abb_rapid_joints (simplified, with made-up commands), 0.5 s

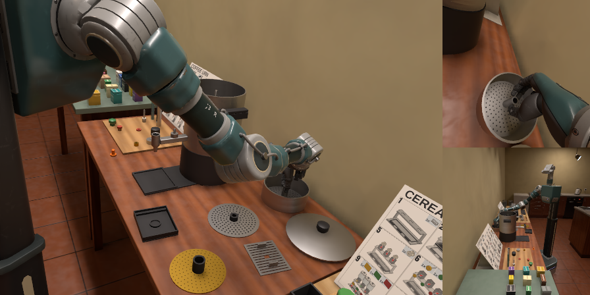R joints 33 28 -12 48 54 -50 -41, 642 -336 58, 0 0 -100, 93 36 0, 21, tips 15 29 124, 24 65 125, 7 65 125, -10 40 66, -21 39 60. Torso joints 810. Base. Camera -336 -552 656, 80 39 -45, 49 -86 12
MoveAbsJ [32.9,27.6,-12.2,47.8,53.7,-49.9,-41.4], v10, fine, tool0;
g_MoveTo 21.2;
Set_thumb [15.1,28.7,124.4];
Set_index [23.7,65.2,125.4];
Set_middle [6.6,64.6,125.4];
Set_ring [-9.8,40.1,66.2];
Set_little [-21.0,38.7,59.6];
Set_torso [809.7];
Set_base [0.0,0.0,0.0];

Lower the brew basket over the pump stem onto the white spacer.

g_MoveTo 0.4;
Set_thumb [16.2,38.7,122.1];
Set_index [22.7,59.1,124.8];
Set_middle [6.5,59.2,124.1];
Set_ring [-9.8,40.1,63.2];
Set_little [-20.1,38.9,56.3];
Set_base [0.1,0.1,0.0];
